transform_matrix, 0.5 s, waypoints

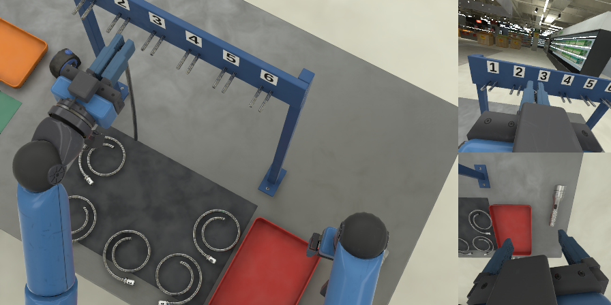R 564 -167 982, 0 0 -100, 0 -100 0, 94. L 708 279 1314, 98 -20 0, -20 -98 0, 9. Camera 311 0 2204, 30 7 -95, 31 -95 2
right matrix: 1.000 0.000 -0.001 0.564 0.000 -1.000 0.000 -0.167 -0.001 0.000 -1.000 0.982; gripper: 0.094
left matrix: 0.002 -0.201 0.980 0.708 -0.003 -0.980 -0.201 0.279 1.000 -0.002 -0.002 1.314; gripper: 0.009

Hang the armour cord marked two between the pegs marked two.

right matrix: 1.000 0.000 0.000 0.564 0.000 -1.000 0.000 -0.167 0.000 0.000 -1.000 0.982
left matrix: 0.001 -0.198 0.980 0.724 -0.003 -0.980 -0.198 0.316 1.000 -0.003 -0.001 1.314; gripper: 0.000
